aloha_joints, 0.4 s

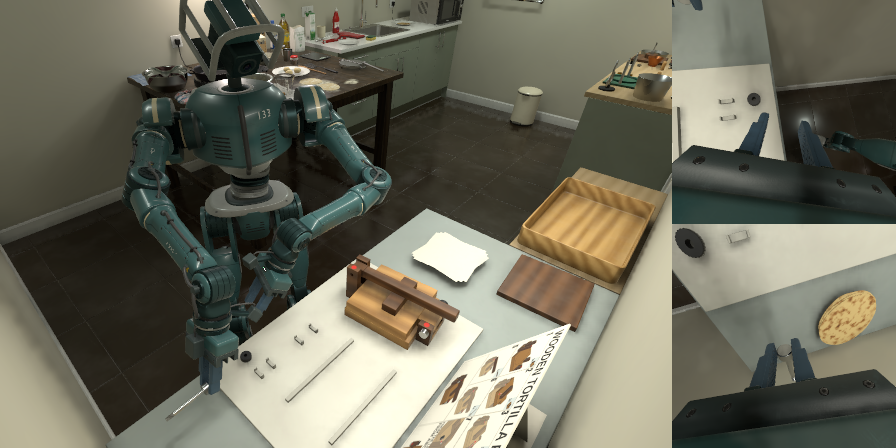R joints 91 5 -116 35 91 -67 95, 695 -167 121, 31 -21 -93, 85 50 17, 21. L joints 69 19 -78 82 -98 61 -22, 511 -58 111, 8 -54 -84, -99 -16 1, 42. Torso joints 467. Base. Camera 1183 -68 824, -77 25 -59, 30 95 1
[1.207, 0.323, -1.356, 1.436, -1.710, 1.072, -0.388, 0.38, 1.584, 0.090, -2.022, 0.610, 1.588, -1.165, 1.654, 0.19, 0.467, 0.000, 0.000, 0.000]

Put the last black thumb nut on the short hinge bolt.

[1.154, 0.285, -1.377, 1.434, -1.968, 0.902, -0.011, 0.38, 1.585, 0.091, -2.022, 0.613, 1.588, -1.164, 1.656, 0.15, 0.467, 0.000, 0.000, 0.000]
